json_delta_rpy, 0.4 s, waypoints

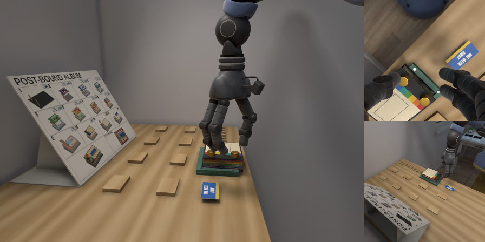R 524 -206 99, -1 -1 -100, 46 89 -1, 62, tips 0 -50 177, 15 33 178, -15 37 178. Base. Camera 347 365 295, 46 -85 -23, -88 -48 -1

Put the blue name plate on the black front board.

{"arm": {"position": {"x": 1.3, "y": 13.7, "z": -1.6}, "rotation": {"roll": 0.3, "pitch": -0.1, "yaw": 23.7}, "grip": 0.23, "thumb": {"thumb_x": 0.0, "thumb_y": 19.3, "thumb_z": 0.1}, "index": {"index_x": 0.0, "index_y": -8.3, "index_z": 0.0}, "middle": {"middle_x": 0.0, "middle_y": -11.1, "middle_z": 0.0}}}
